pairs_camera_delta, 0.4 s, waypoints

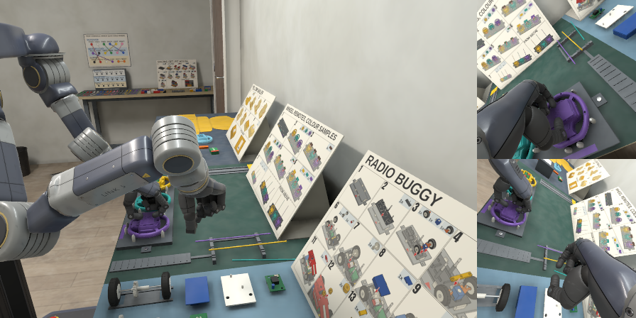R -82 136 650, 1 94 34, 18 -34 92, 5, tips 17 32 106, 18 61 108, 6 44 74, -10 40 66, -22 39 60. L -235 157 849, 3 94 34, -98 9 -16, 11, tips 17 -28 106, 18 -65 107, 6 -43 74, -10 -40 66, -21 -39 60. Base. Camera 473, -2 -94 -34

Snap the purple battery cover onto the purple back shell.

R: position x=+0 y=+0 z=+1 grip=-1 thumb thumb_x=+0 thumb_y=+0 thumb_z=+0 index index_x=+0 index_y=+0 index_z=+0 middle middle_x=+0 middle_y=+0 middle_z=-1 ring ring_x=+0 ring_y=+0 ring_z=+0 little little_x=+0 little_y=+0 little_z=+0 | L: position x=-1 y=+12 z=+4 rotation rx=+0.0 ry=+0.0 rz=+0.1 grip=+1 thumb thumb_x=-1 thumb_y=-1 thumb_z=-1 index index_x=+0 index_y=-1 index_z=+0 middle middle_x=+0 middle_y=+0 middle_z=+0 ring ring_x=+0 ring_y=+0 ring_z=+0 little little_x=+1 little_y=+0 little_z=+0 | base forward=+0 left=+0 turn_left=+0.0
